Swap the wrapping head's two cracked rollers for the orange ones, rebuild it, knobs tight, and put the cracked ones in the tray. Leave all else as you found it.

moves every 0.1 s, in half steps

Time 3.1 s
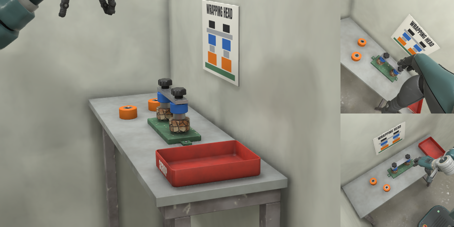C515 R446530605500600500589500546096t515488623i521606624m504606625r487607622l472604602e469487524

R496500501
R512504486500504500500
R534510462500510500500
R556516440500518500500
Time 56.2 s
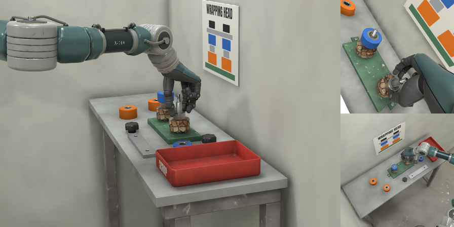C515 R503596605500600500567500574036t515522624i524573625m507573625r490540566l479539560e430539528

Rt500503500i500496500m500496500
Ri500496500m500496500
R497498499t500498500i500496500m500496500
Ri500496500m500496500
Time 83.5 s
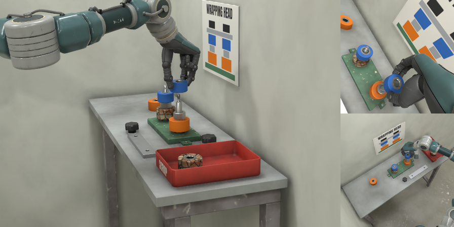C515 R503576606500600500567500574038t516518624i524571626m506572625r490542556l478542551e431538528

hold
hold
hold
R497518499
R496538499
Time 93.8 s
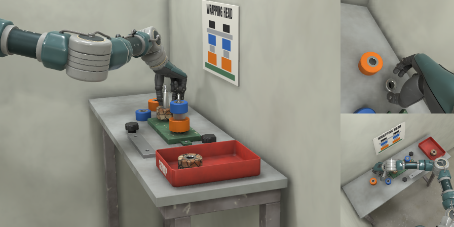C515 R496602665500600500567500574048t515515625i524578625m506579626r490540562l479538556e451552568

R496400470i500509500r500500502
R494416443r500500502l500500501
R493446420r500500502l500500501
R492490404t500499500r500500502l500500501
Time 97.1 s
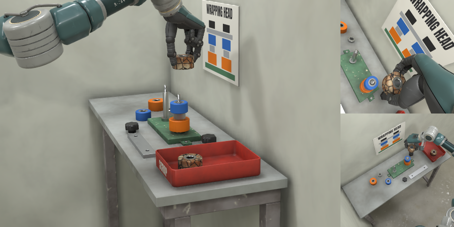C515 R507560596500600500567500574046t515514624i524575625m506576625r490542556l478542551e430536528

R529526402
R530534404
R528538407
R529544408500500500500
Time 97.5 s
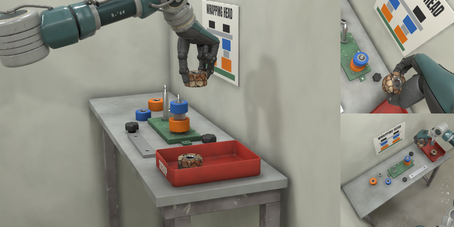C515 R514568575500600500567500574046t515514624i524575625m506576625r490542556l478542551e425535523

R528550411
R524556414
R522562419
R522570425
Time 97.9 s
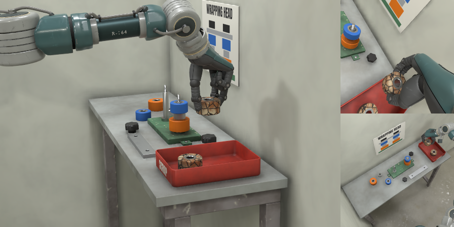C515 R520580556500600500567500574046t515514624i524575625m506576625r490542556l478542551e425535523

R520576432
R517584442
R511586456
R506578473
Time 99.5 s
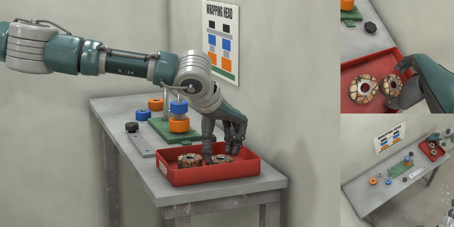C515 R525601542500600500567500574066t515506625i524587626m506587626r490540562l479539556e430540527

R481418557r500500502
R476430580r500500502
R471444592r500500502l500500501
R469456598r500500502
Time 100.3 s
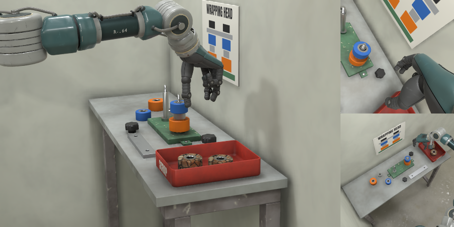C515 R514580579500600500567500574066t515506625i524587626m506587626r490540566l479539560e426536524

R465482606
R465486606
R467488605
R468490607
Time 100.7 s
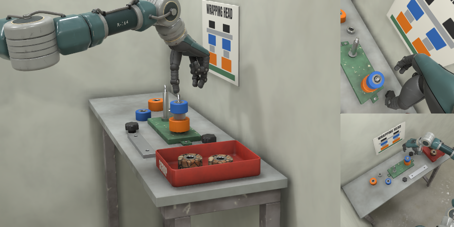C515 R508577602500600500567500574066t515506625i524587626m506587626r490540566l479539560e431539529

R466494608e540512544
R465498606
R467498605
R465502606
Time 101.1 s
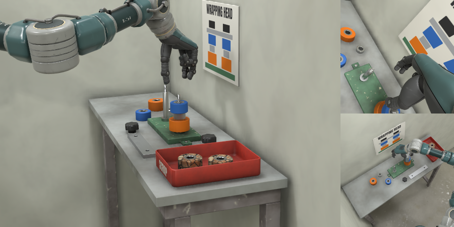C515 R502576625500600500567500574066t515506625i524587626m506587626r490540566l479539560e440542539

R466504608
R465510606
R467514605
R467518604e531512574
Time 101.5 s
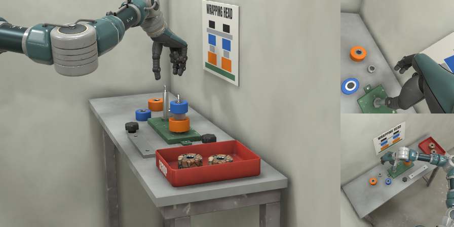C515 R495578647500600500567500574066t515506625i524587626m506587626r490540566l479539560e448546554

R468522603
R468530601
R468540597
R470556588
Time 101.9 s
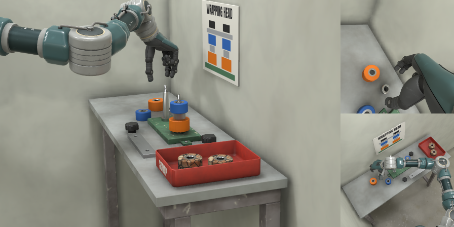C515 R489585669500600500567500574066t515506625i524587626m506587626r490540566l479539560e453550571

R474566576
R483570550
R490560527
R494536508
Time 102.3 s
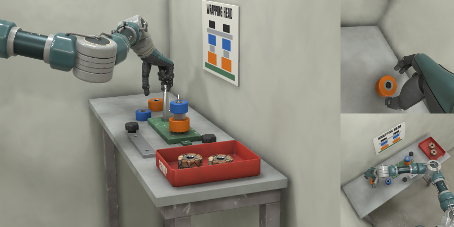C515 R486599681500600500567500574066t515506625i524587626m506587626r490540566l479539560e453557581

hold
hold
hold
R498514501
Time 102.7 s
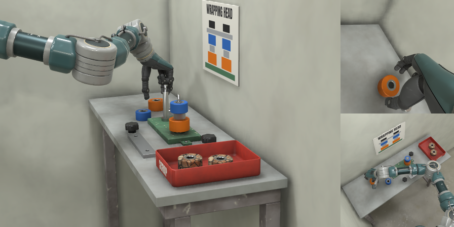C515 R485601681500600500567500574066t515506625i524587626m506587626r490540566l479539560e453558581

R498528501t500502500i500498500m500497500
R497534499t500504500i500496500m500495500
R497528499499500498500i500496500
R497516499t500504500i500495500m500495500
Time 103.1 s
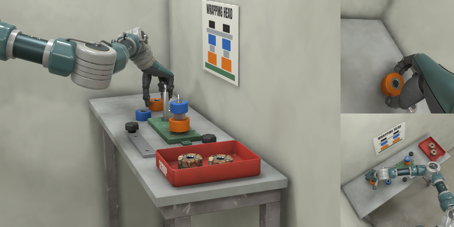C515 R486607681500600500567500574060t515509625i524584626m506583626r490540566l479539560e452560581

Rt500504500i500495500m500495500
Rt500504500i500495500m500494500
Rt500504500i500495500m500494500
Rt500504500i500495500m500494500
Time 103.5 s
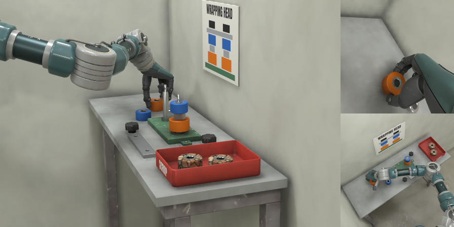C515 R486608681500600500567500574050t515513625i524577626m506577626r490540566l479539560e452561581

Rt500499500i500494500m500499500
Rt500504500i499498500m500498499
Rt501512499i499497499m500495498r500501498l500501498
R497494499t501519497i499494498m500492497r500500497l501500497
R499470490t501519497i499493499m500492498l501500497e503480491
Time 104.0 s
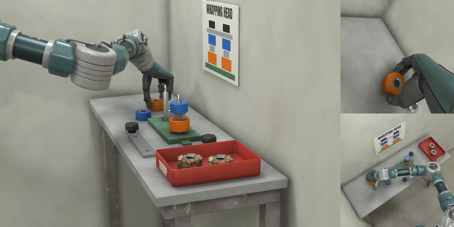C515 R486608681500600500567500574047t515514625i524576625m506576625r490540564l479539558e452561581

R501438479t501519497i499490499m500490498r500500497l501501497
R505420458r500500497l501500497
R509418438r500500497l500500498
R513422424t501518497r500500497l500500498
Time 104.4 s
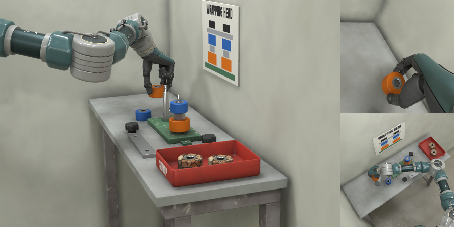C515 R487593672501600500567500574046t515514624i524576626m506576626r491540561l479539554e452553573

R515428417
R514436413m500490497r500501497l500501498
R514442409
R515450405
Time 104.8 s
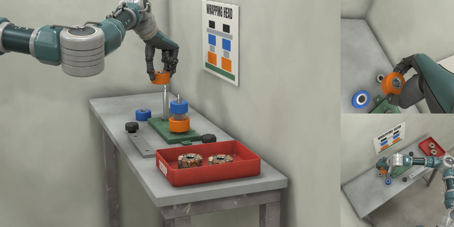C515 R491580653501600500567499574046t515514624i524576626m506575626r491541558l479540552e449547557

R516458406r499501499l500501499
R512482420
R509502442
R503510472r500501499l500501499
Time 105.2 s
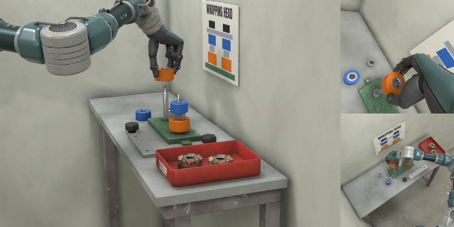C515 R494575636501600500567499574046t515514624i524575626m506575625r490542557l478541551e443544545

R499504492
hold
hold
R496522499
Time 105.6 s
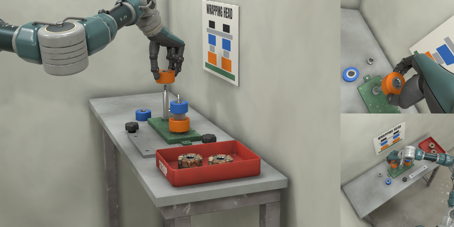C515 R494576635501600500567500574046t515514624i524575626m506575625r490542556l478542551e443544544

R496544499
R497552499
R498548501
R496554501e496504493
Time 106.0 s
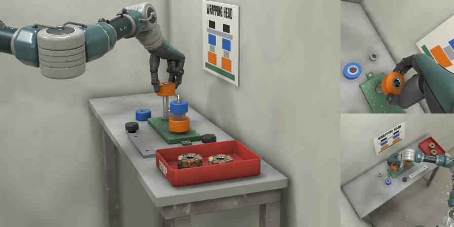C515 R494586635501600500567500574046t515514624i524575626m506575625r490542556l478542551e442546543

R496562499
R497564499
R498560501t500514498i500493499m500493498r500501500
R498536501t500505500i500498500m500498500
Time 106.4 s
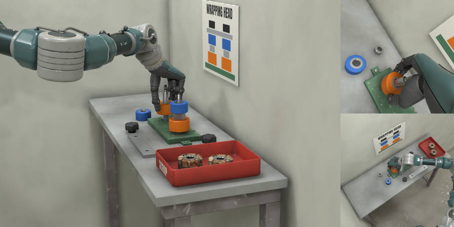C515 R494600635500600500567500574046t515514624i524575626m506575625r490542556l478542551e441548542

R496514501t500499500i500501500m500501500r500499500
Rt500499500i499501500m500501500r500499500
Rt500499500i500502500m500502500
R498500501t500498500i500503500m500502500
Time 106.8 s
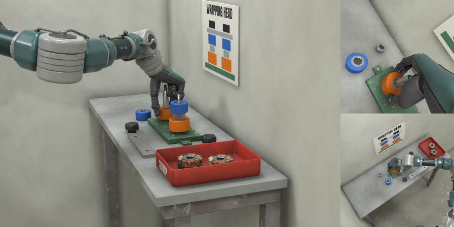C515 R494602635501600500567500574050t514511624i524577626m506577626r490542556l478542551e441549542

Rt500495500i500507500m500507500r500500501l500499501
Rt501492500i500510500m500510500r500498503l501497503
Rt501495500r500499506l500499504
Rt500499500r500499504l501498504
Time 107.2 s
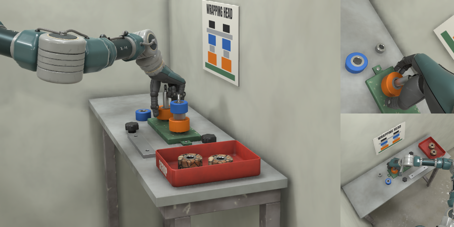C515 R494602635501600500567500574066t515505625i524587626m506586626r490540559l478540553e441549543

R497486499t500501500r500500503l500499505
R498460501r500500502
R497430503t500505500i500497500m500495500r500500505l500500504
R497410505t500510500i500492500m500490500
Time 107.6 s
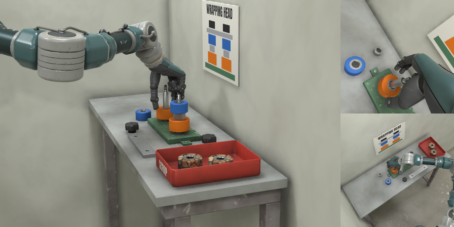C515 R494594635501600500567500574065t515507625i524587626m506587626r490540564l478539558e441547542

R498402513t500511500i500490500m500490500
R499408530t500504500i500496500m500495500
R499436549t500503500i500496500m500497500
R500486565i500498499m500497499
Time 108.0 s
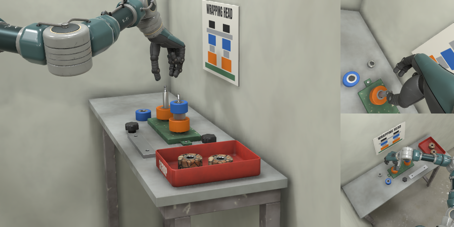C515 R494577641501600500567500574048t515515625i524579626m506578626r490540566l478539560e445545549

R501530573t500499500m500499500e526514559
R501560573t500501500i500498500m500499500e520522554
R500576565i500499500m500501500e514530550
R500586557e509538547
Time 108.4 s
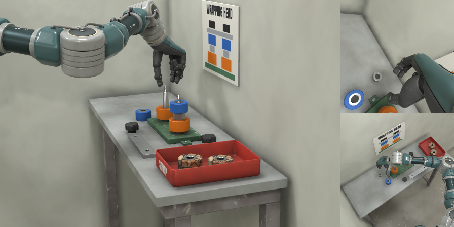C515 R495587656500600500567500574045t515516625i524576625m506576626r490540566l478539560e450549561

R499582549e505536542
R498570539e502530533
R497550524
R497524509
